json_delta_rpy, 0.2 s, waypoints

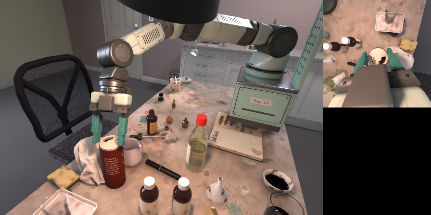R 367 577 170, -15 44 -89, 94 33 0, 57. Camera 89 858 473, 36 -80 -48, -90 -43 3

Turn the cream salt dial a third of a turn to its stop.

{"arm": {"position": {"x": -0.7, "y": -1.1, "z": -3.0}, "rotation": {"roll": -0.3, "pitch": 0.2, "yaw": 8.1}, "grip": 0.56}}
